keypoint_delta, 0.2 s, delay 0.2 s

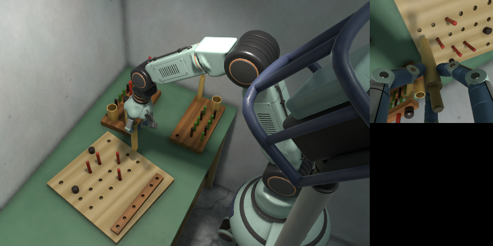R -108 953 725, -19 98 -1, -98 -19 -6, 17, tips 0 -17 145, 14 8 146, -14 8 146. Camera 1207, 6 78 62, 100 -7 0

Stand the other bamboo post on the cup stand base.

R577514566488497498517504499t500519490i476487484m525486483
